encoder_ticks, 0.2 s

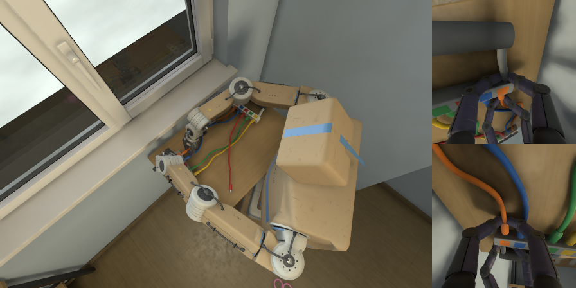R joints 96 -2 -106 60 -64 1 11, 529 -51 21, 26 13 -96, -78 61 -13, 4, tips 0 -9 146, 0 11 146. L joints 95 -10 -129 35 -35 36 -58, 576 9 23, 17 -40 -90, 78 -51 38, 8, tips 0 14 145, 0 -11 145. Torso joints 394. Base. Camera 229 285 1061, 15 -37 -92, -94 -33 -2
3145,2029,838,2727,1324,2056,2171,4,0,-9,146,0,11,146,3132,1939,583,2445,1646,2453,1394,8,0,14,145,0,-11,145,394,0,0,2048

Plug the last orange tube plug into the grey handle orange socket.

3142,2007,842,2706,1333,2047,2190,0,0,34,111,0,-43,93,3128,1931,596,2451,1651,2456,1401,0,0,3,140,0,5,138,394,0,0,2048
